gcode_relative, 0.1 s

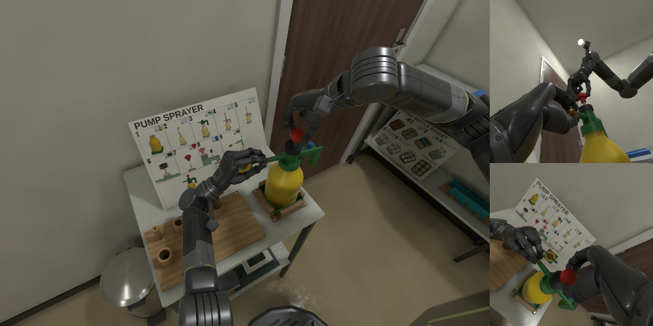R 481 -159 305, 0 0 -100, 98 19 0, 29, tips 16 24 124, 24 68 125, 7 68 125, -10 43 56, -22 42 51. L 495 -70 220, -15 -99 0, -13 2 -99, 7, tips 16 -36 124, 24 -58 125, 6 -59 125, -10 -43 56, -22 -42 50. Base. Camera 165 182 703, 55 -33 -76, -48 -88 3

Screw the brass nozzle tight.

T1 G91 G1 X0.0 Y0.0 Z0.0 A0.0 B0.0 C0.0 S13.9
T2 G91 G1 X0.3 Y0.6 Z0.2 A-0.7 B-4.4 C-0.1 S0.0
